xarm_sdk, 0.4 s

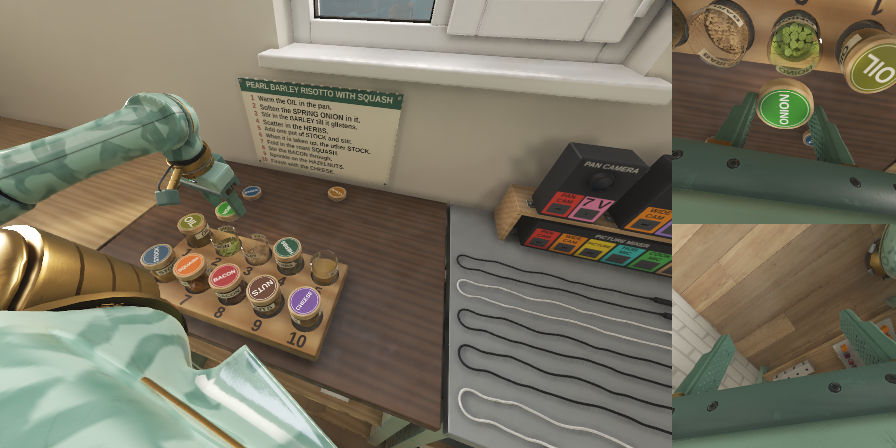R 28 -605 729, 0 -1 -100, -1 100 -1, 110. L 317 498 953, 22 5 -97, -26 97 -1, 54. Base. Head 40 45. Camera 153 52 1313, 54 45 -71, 64 -77 0
right.set_servo_cartesian([28.5, -604.9, 728.6, -179.4, 0.2, -179.5])
right.set_gripper_position(850)
left.set_servo_cartesian([317.2, 497.6, 953.3, -179.5, 12.9, -164.7])
left.set_gripper_position(420)
base.move(0.0, 0.0, 0.0)
head.move(40.1, 45.1)

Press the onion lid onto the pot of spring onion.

right.set_servo_cartesian([28.7, -605.0, 728.5, -179.5, 0.2, -179.4])
left.set_servo_cartesian([280.0, 491.6, 951.5, -179.5, 12.3, -164.7])
left.set_gripper_position(311)
